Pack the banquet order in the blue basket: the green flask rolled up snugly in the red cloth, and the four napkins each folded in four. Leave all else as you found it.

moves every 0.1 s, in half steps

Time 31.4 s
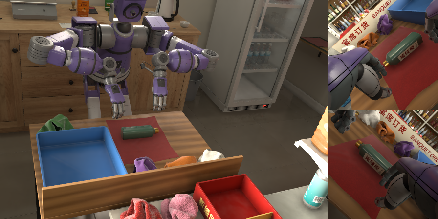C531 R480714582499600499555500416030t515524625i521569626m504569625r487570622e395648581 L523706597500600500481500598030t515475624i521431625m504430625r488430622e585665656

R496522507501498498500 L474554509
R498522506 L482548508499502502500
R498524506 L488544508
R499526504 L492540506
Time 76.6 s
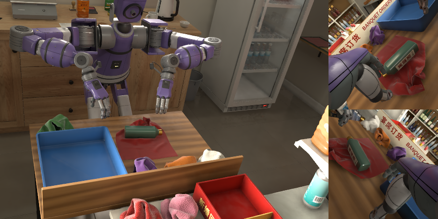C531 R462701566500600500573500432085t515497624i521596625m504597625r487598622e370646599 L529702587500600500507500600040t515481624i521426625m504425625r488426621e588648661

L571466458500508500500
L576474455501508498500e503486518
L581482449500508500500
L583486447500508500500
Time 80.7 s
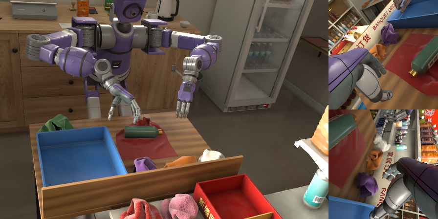C531 R489688533502566425600500502085t515497624i521596625m504597625r487598622e392646583 L550696575500600500514500599040t515481624i521426625m504425625r488426621e589646665

R473504503562548480500
R478498510555544482500
R483494514551540484500e502490501
R487492518547534485500e502488501
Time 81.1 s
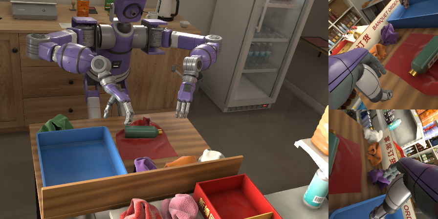C531 R483689536493594466592493462085t515497624i521596625m504597625r487598622e393645583 L550696575500600500514500599040t515481624i521426625m504425625r488426621e589645665

R493490518540528487500e497488503
R496490517535524488500
R498490514529520491500
R498492511522514493500
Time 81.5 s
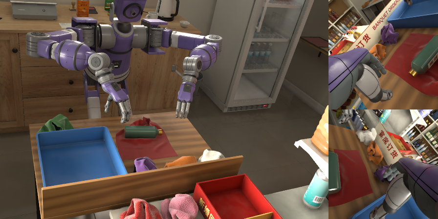C531 R482687540498600492584497445085t515497624i521596625m504597625r487598622e393643583 L550696575500600500514500599040t515481624i521426625m504425625r488426621e589645665

R498494509515510495500
R499496504508506497500
hold
hold
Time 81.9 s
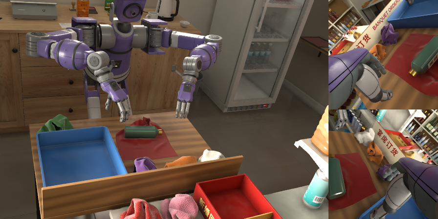C531 R482686542500600500581500441085t515497624i521596625m504597625r487598622e392643583 L550696575500600500514500599040t515481624i521426625m504425625r488426621e589645665

hold
R511510494500498500500t500506500i500495500m500494500r500496500 L497504479500504500500t500496500i500504500m500504500r500503500
R520520486500496500500t500511500i500489500m500489500r500490500 L494508458500508500500i500501500m500501500
R526528480502494501500t500512500i500488500m500488500r500489500 L493512447500510500500t500499500i500501500m500501500r500501500
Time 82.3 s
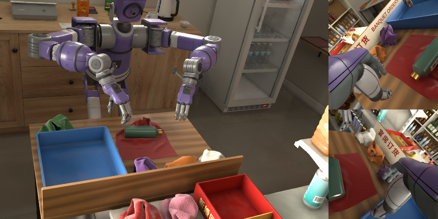C531 R485689540500600500582500443069t515504624i521588625m504589625r487590622e395644582 L549698569500600500517500598035t515478624i521428625m504427625r488428621e588646661

R523528480t500512500i500488500m500488500r500489500 L495512451500510500500t500499500i500501500r500501500
R523526483500496500500t500511500i500488500m500488500r500489500 L495514454500510500500t500494499i500504500m500502500
R522526484498494499500t500511500i500488500m500488500r500488500 L495514456498510499500t500500501i500499500m501500500
R519528484t500510500i500495500m500495500r500489500 L494518458498510499500t500495500i500502500m500502500
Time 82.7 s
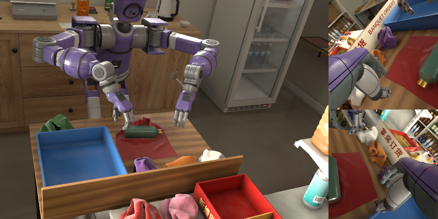C531 R489695536500600500584500446040t515518624i521573625m504574625r487576622e400647580 L548700560500600500525500597032t515476624i521429625m504428625r488429621e584648652

R517530483500496500500t500502500i500496500m500495500r500495500 L494518458500510500500t500502500i500499500
R517532483500494500500t500502500r500497500 L496520462500510500500t500502500i500501500
R516532485t500503500i500496500m500498500 L495520464500510500500
R515532486500496500500t501516497i500491498m500496499e518510494 L495522466500510500500
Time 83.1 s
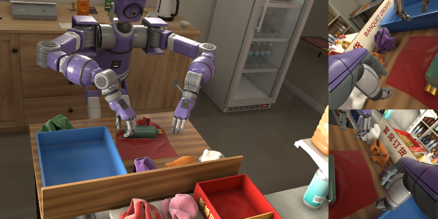C531 R493701533500600500586500448032t515523624i521570625m504571625r487572622e404650578 L547705552500600501532499595032t515477624i521430625m504429625r488429621e580651645

R513532485498496499500t500503500i500498500m500499500e518510494 L495522469499510502500e481512473
R510536485500494500500t499497500i500503500m500501500 L496526470497508500500
R510538485500494500500t499493501 L495528469498508499500
R510542485500494500500 L494532471500508500500
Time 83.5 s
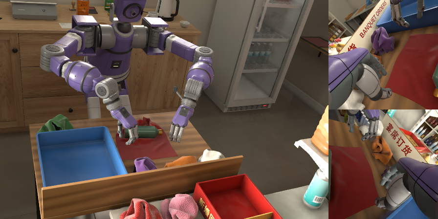C531 R495709530500600500588500452032t515524624i521570625m504571625r487571622e408653577 L546710545500600500538500593033t515477624i521430625m504429625r488429621e575654639

R510540485498496499500 L495532472500508500500
R508540488500496500500 L496534478500510500500
R506538490500496500500 L496534480500510500500
R504536493500496500500 L498532487498508499500
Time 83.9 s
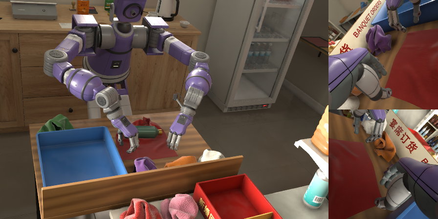C531 R496716528500600500589500454032t515523624i521571625m504571625r487571622e412658576 L545716541500600500543500590033t515477624i521430625m504429625r488429621e570660634

R504532495500496500500 L498530493498506499500
R501528498 L500526497
R498526499 L500526500
R496524499 L500522500
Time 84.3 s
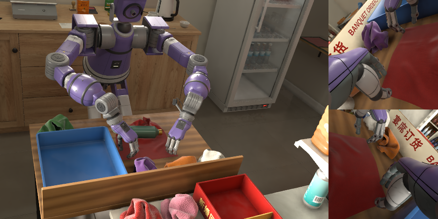C531 R497723527500600501590500456032t515523624i521571625m504571625r487571622e413662576 L545722540500600500546500589033t515477624i521430625m504429625r488429621e568663633

R496520499e500502500 L500520500
R498510499 L501512498
hold
L500500500
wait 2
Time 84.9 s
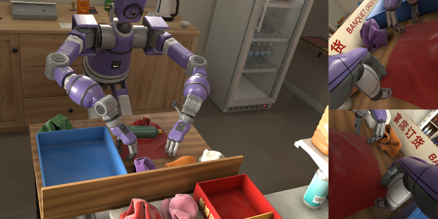C531 R496724527500600500590500456032t515523624i521571625m504571625r487571622e413662576 L545725540500600500546500589033t515477624i521430625m504429625r488429621e568665633

R502504501 L499504502
R505508504 L497508503
R506510505 L496510505
R506508502 L497508503
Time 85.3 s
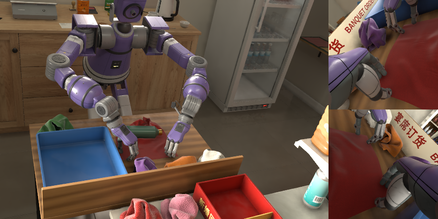C531 R497726527500600501590500456032t515523624i521571625m504571625r487571622e414663576 L544726541500600500545500589033t515477624i521430625m504429625r488429621e568666633

R504506501 L497506503
hold
R500504500 Li500499500
hold
Rt501503500i500499500m500498500r500496500 Lt501498500i500502500m500502500r500502500
R502504501t501506500i500497500m500496500r500494500 L497504500t501496500i500504500m500504500r500504500
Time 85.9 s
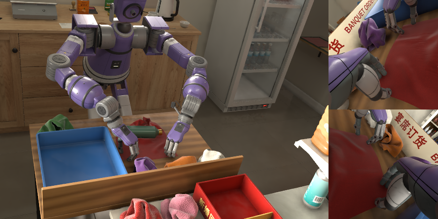C531 R497726527500600500590500456032t514523624i521571625m504571625r487570622e414663576 L544726541500600500545500589032t515477624i521430625m504430625r488429621e569666633

Rr500494500 Lm500504500
R503504503i500497500m500496500r500494500 L496504499t500496500i500504500m500504500r500504500
R503504503t500504500i500497500m500496500r500494500 L496504499t500496500i500504500m500504500r500504500
R504504501t500504500i500497500m500496500r500494500 L494504500m500504500r500504500
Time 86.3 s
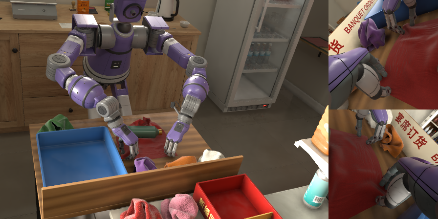C531 R498726528500600500590500456023t515528624i521567625m504565625r487562622e414663576 L543726541500600500545500589023t515473624i521435625m504435625r488434621e568666633

R504504501t500504500i500497500m500496500r500494500 L494504500t500496500i500504500m500504500r500504500
R503504503t501504500i500497500m500496500r500494500 L496504499t501496500i500504500m500504500r500504500
R503504503t501505500i500496500m500496500r500494499 L496504499t501496500i500504500m500504500r500504500
R503504503t501505500m500496500r500494499 L496504499t501496500i500504500m500504500r500504500e498494499
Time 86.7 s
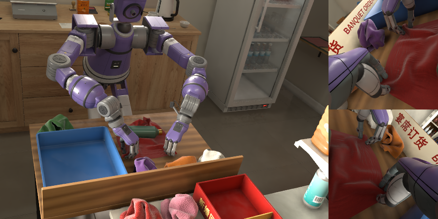C531 R498726528500600500590500456014t514532624i521563625m504560625r487555622e415663576 L543726541500600500545500589014t514469624i521439625m504440625r488439621e568666633

Rt501505500i500496500m500496500r500494500 L496504499t501496500i500504500m500505500r500504500
R502504501t500505500i500496500m500496500r500495500 L496504499t501495500i500504500m500505500r500504500
Rt500505500i500496500m500496500r500496500 Lt500495500i500504500m500505500r500504500
Rt500505500i500496500m500496500 Lt500495500i500504500m500505500r500504500
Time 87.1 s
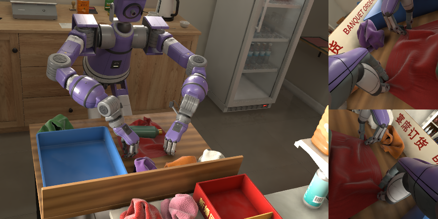C531 R499726529500600500590500456004t514537625i521558625m504555625r487548622e415663576 L542726541500600500545500589005t515465625i521444625m504446625r488444621e568665633

Rt501506500i500496500m500495500 Lt500494500i500504500m500505500r500504500
Rt500506500i500496500m500495500 Lt500494500i500505500m500505500r500504500
Rt500507499i500495500m500495500 Lt501493500i500505500m500505500r500504500
Rt500503499i500494500m500494500 Lt501492499i500506499r500504500
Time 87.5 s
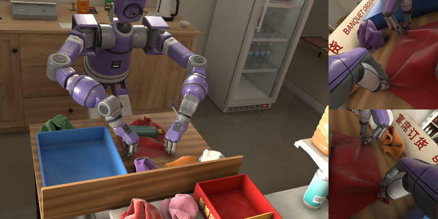C531 R499726529500600500590500456000t514540626i521555626m504552626r487547622e415663576 L542726541500600500545500589000t514462626i521448626m504451626r488449621e568664633

Ri500493499m500498499 Lt501493499i500503499m501502499r500504500
R498506499500500500500t501505498m500497498 Lt501489496i499507498m501504498
Rt501512497i500495498m501496498 Lt502483494i499510496m501505497
R498506499t502517495i499493497m501494498 Lt502480493i499512496m500507497
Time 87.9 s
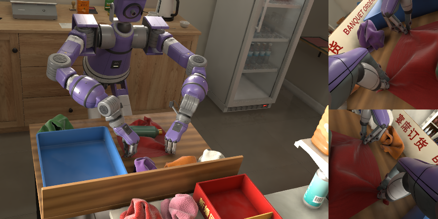C531 R499726529500600500590500456000t515538626i521551626m504551626r487547622e415663576 L542726541500600500545500589000t514461626i521449626m504452626r488453621e568664633

Rt502521493i499491496m501493497
Li498510496
hold
hold
R496494507498502499500 L500492500499500502500
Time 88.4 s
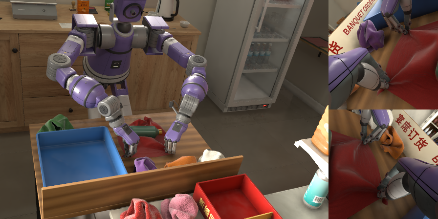C531 R499726529500600500590500456000t515540626i521552626m504550626r487547622e415663576 L542726541500600500546500589000t514460625i521449626m503452626r488453621e568665633

R494480513 L499480502
R493468515498504496500 L495468503496500502500
R493466518498506496500 L493466508496500502500
R491468519498506496500 L495468509496500502500
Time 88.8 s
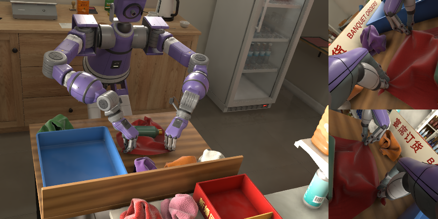C531 R498721532502600499589497454000t515540626i521553626m504550626r487547622e410660577 L541721542499600497545503589000t514460625i521449626m503452626r488453621e570662635

R491468519498504496500 L498468511497500503500
R493468520498504496500 L495468515496500505500
R493468520498504496500 L496468520495500503500
R493470520498506496500 L496468523495500503500
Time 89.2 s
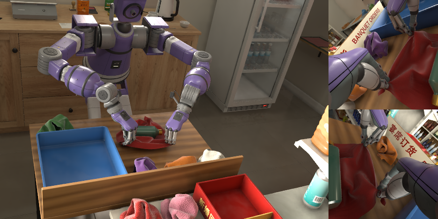C531 R497714536505600497587494451000t515540626i521553626m504550626r487547622e405657578 L540714544497600494545506589000t514460625i521449626m503452626r488453621e574660638

R492470522498506496500e475482507 L496470526496500502500e523478528
R492472522497504495500e475482507 L493474526496500502500
R492476525497504495500 L493476526496500502500
R491482526498504496500 L494480529496500505500
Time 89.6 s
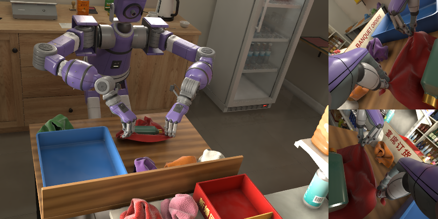C531 R495708540509599494585490448000t515540626i521553626m504550626r487547622e399654579 L539708550496600491545510589000t514460625i521449626m503452626r488453621e579656644

R491482529497502495500 L494480532493500505500
R491484532497500495500 L492484533493500505500
R490484536495500493500 L491484535495500503500
R490486536498500493500 L491486535495500503500
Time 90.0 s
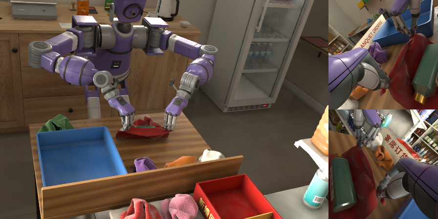C531 R493705547513599492584485447000t515540626i521553626m504550626r487547622e394653582 L537705556493599487545515588000t514460625i521449626m503452626r488453621e583655651

R490488536498500493500 L493488536493500505500
R491492535497498495500 L493494536493502505500e518494537
R491496535495500493500 L493498536495502503500
R491502535495500493500 L491500535495500503500
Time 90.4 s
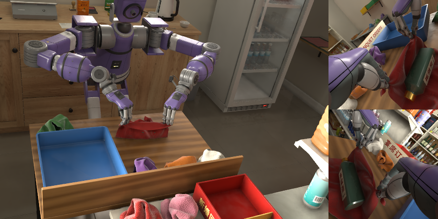C531 R491703554517598489583480448000t515540626i521553626m504550626r487547622e388655584 L535703563490598482545521587000t514460625i521449626m503452626r488453621e587654658

R491506535495500493500 L491504535495500503500
R491510535497500495500 L493510536493500505500
R491512535497500495500 L494514534493500505500
R491518535497500495500 L495518536493500505500
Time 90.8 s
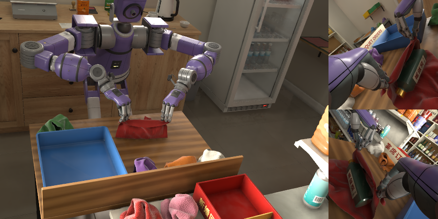C531 R490704561522597486582474449000t515540626i521553626m504550626r487547622e384658587 L534704571488597477544526586000t513460625i521449626m503452626r488453621e590656665

R494518532495500493500e485512511 L494518532495500503500
R496514520 L494514522496500502500
R498506509 L498506509
hold
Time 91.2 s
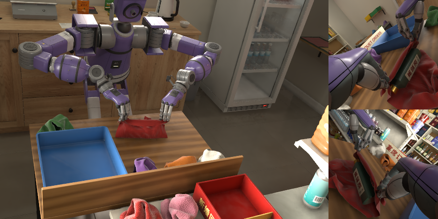C531 R489707566525596484581471449000t515540626i521553626m504550626r487547622e382659589 L533707575486596474543530585000t513460625i521449626m503452626r488453621e591658670

hold
hold
hold
R499502502 L499502502
R498508509500500497500 L499508510
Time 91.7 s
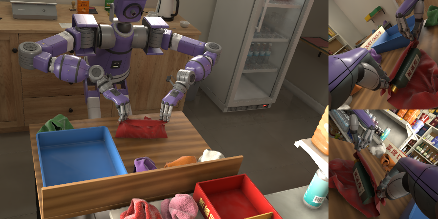C531 R489707566524596484581471449000t515540626i521553626m504550626r487547622e382659589 L533707575486596474543529585000t513460625i521449626m503452626r488453621e591658670

R496516517 L498516517497500500500
R493522520498500496500 L497522521496500502500
R493524520497500497500 L497524521496500502500
R494524516497500497500 L498524517496500502500
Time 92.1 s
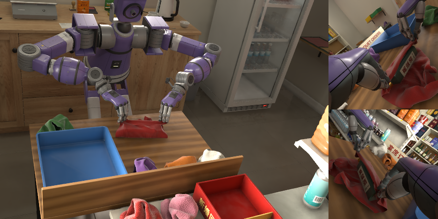C531 R487711570527595483580468450000t515540626i521553626m504550626r487547622e380663590 L532712579486595471543532584000t513460625i521449626m503452626r488453621e591661674

R495524515498500496500 L498524514496500502500
R495524512498500496500 L498524511497500503500
R496526510498500496500 L499526510497500503500
R496526507497500497500 L501526508496500502500
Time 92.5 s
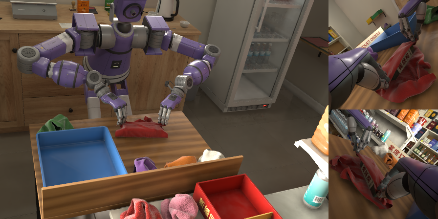C531 R487716572530594482579465450000t515540626i521553626m504550626r487547622e379666592 L532717581484594469542535584000t514460625i521449626m503452626r488453621e592664676

R498530506497500497500 L501528508496500502500
R496530505498500496500 L500528506496500502500
R497530503 L502528504
R499520502498500499500 L502520501
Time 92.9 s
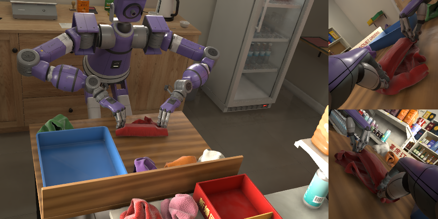C531 R486722573532593480578463450000t515541625i521553626m504550626r487547622e378671594 L532722583483593467542537583000t513459625i521449626m503452626r488453621e591668678

hold
R500502500
L500500500
hold
Rt501518493m500495497
R497502500t501509496i499496498m500501498r500506501
R495502503t500495499i500508500m500511500r500511500
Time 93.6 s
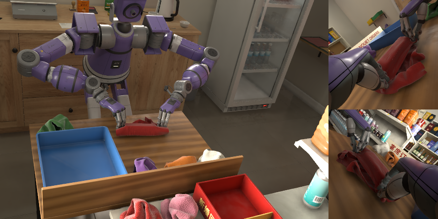C531 R486722573532593480578462451000t515541625i521554626m503550625r487548622e377671594 L532723583483593467542537583000t513459625i521449626m503452626r488453621e591669678

R495502503t500486499i500513499m501513500r499522502
R495500503t499484500i500513499m500516500r500516500
R495498503t499489500m500509500
R495498503i500503500
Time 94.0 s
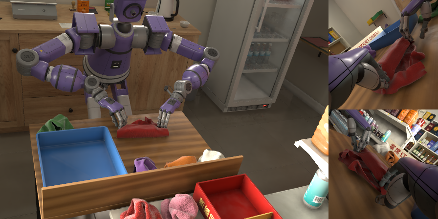C531 R485723574532593480578462451022t515528624i521566625m504565625r487567623e376671595 L532723582483593467542537583000t513459625i521449626m503452626r488453621e591669678

R496500502t500499500m500502500r500500499
Ri500499500m500501500
hold
hold
R497474500503508505500
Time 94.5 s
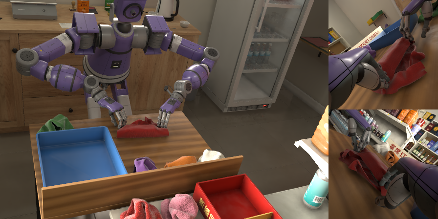C531 R484722574532593480579462451026t515526624i521567625m504568625r487568621e376671595 L532723582483593467542537583000t513459625i521449626m503452626r488453621e591669678

R493448499509516511500e507468485
R494442500509518514500e517458478
R497450500511520515500e522466474
R504462498511522512500
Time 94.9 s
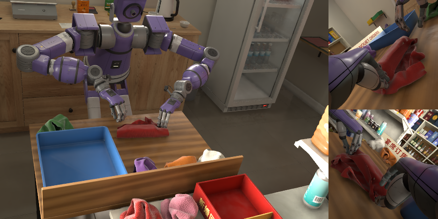C531 R483712574521596483574472439026t515526624i521567625m504568625r487568621e379664591 L532723582483593467542537583000t513459625i521449626m503452626r488453621e591669678

R510470498512526510500 L500500500499500502500
R517474493512528510500
R523476488511528509500
R532480485511528509500
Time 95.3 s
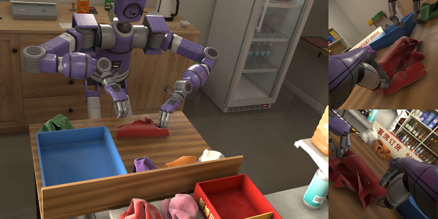C531 R485707573512599488563483424026t515526624i521567625m504568625r487568621e389662585 L532722582483593467542538583000t513459625i521449626m503452626r488453621e591669678

R540482484512528510500
R545488481511528509500e585482466
R548492481509526508500
R532496488506516505500
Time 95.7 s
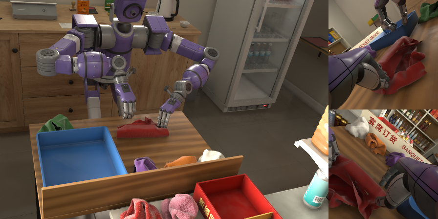C531 R494704569503600494547493412026t515526624i521567625m504568625r487568621e406659578 L532723582483593467542538583000t513459625i521449626m503452626r488453621e591669678

hold
hold
hold
R512502495502506501500t500497500i500503500m500503500r500504500
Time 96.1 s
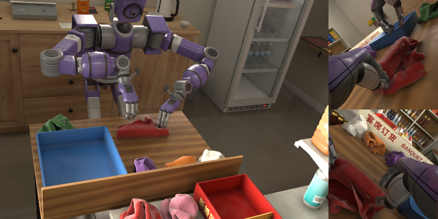C531 R495704569502600495545495411026t515526624i521567625m504568625r487568621e408659577 L532722582483593467542538583000t513459625i521449626m503452626r488453621e591669678

R525502490503512500500t500492500i500509500m500509500r500509500
R532504488503516500500t500487500i500514500m500513500r500514500
R528506490503516503500t500484500i500517500m500516500r500515500
R523508491503516503500t500486500i500513500m500513500r500513500
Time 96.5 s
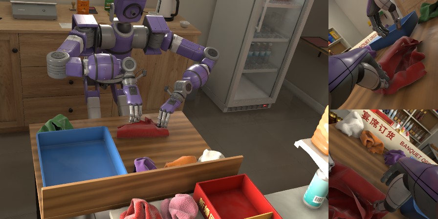C531 R501705567501600497536497407053t515513625i521582625m504581625r487582621e416659576 L532722582483593467542538583000t513459625i521449626m503452626r488453621e591669678

R519508493503516500500
R515510495503516500500i500503500
R511512496502514501500
R507514498502512501500
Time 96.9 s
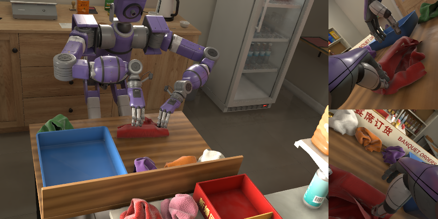C531 R504707565500600499526499403069t515504624i521589625m504589625r487589621e423661575 L532722582483593467542538583000t513459625i521449626m503452626r488453621e591669678

R503518500
R500520500
R498524499500500500500
R500524500
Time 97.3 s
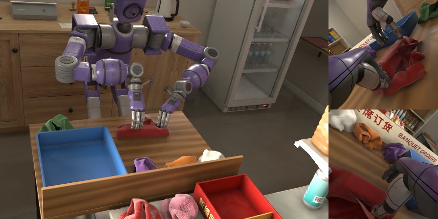C531 R504711565500600500523500403069t515504624i521589625m504589625r487590621e424663575 L532722582483593467542538583000t513459625i521449626m503452626r488453621e591669678

R500526500
R500526500e502506501
R500528500
R500528500
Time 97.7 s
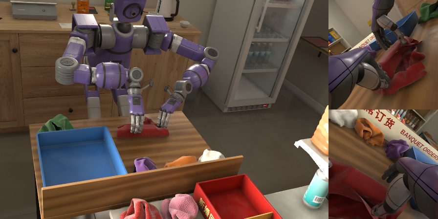C531 R504716565500600500523500403069t515504624i521589625m504589625r487590621e424665576 L532722582483593467542538583000t513459625i521449626m503452626r488453621e591669678

R500528500
R500516500
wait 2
R500500500
Rt500503500i500497500m500497500r500497500
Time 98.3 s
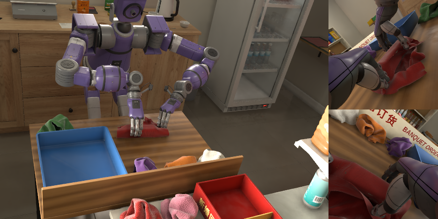C531 R504720565500600500523500403069t515504624i521589625m504589625r487590621e424667576 L532722582483593467542538583000t513459625i521449626m503452626r488453621e591669678

Rt500505500i500495500m500495500r500495500
Ri500495500m500495500r500495500
Rt500504500i500495500m500495500r500495500
Rt500504500i500495500m500495500r500495500
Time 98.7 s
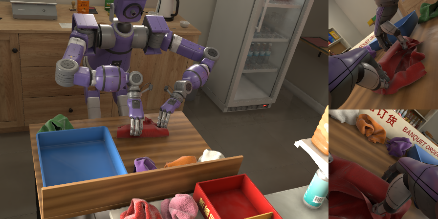C531 R504720565500600500523500403059t515509624i521583625m504583625r487584621e424667576 L532722582483593467542538583000t513459625i521449626m503452626r488453621e591669678

Rt500504500i500495500m500495500r500495500
Rt500504500i500495500m500495500r500495500
Rt500504500i500495500m500495500r500495500
Rt500504500i500495500m500495500r500495500
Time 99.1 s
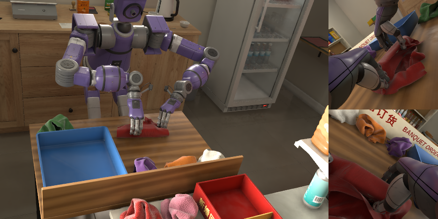C531 R504720565500600500523500403048t515514624i521578625m504578625r487577621e424667576 L532722582483593467542538583000t513459625i521449626m503452626r488453621e591669678

Rt500504500i500495500m500495500r500495500
Rt500505500i500495500m500495500r500495500
Rt500501500i500494500m500495500r500495500
Ri500494500m500494500r500495500
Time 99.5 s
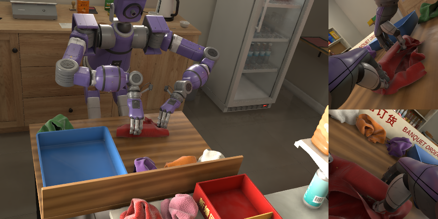C531 R504720565500600500523500403047t515513625i521575626m504574626r487573622e424667576 L532722582483593467542538583000t513459625i521449626m503452626r488453621e591669678

Ri500493500m500494500r500495500
Rt500502499i500492499m500493499r500495500
Rt499502500i500491499m500493499r501494500
Ri500491499m500493499r501494500
